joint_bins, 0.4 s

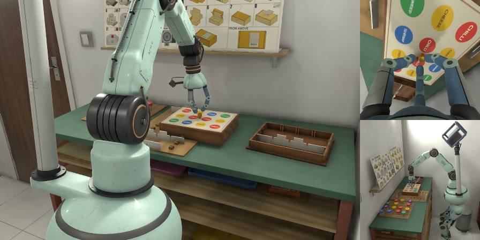R joints -6 28 95 -8 52 18, 505 32 106, -1 -10 -99, 99 -11 0, 22, tips 0 -18 147, 17 10 146, -16 9 147. Torso joints 280. Base. Camera -569 -458 535, 82 44 -37, 45 -89 -5

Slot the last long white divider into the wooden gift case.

102 104 166 134 114 143 29 128 129 128 127 128 128 129 128 128 128 128 128 128
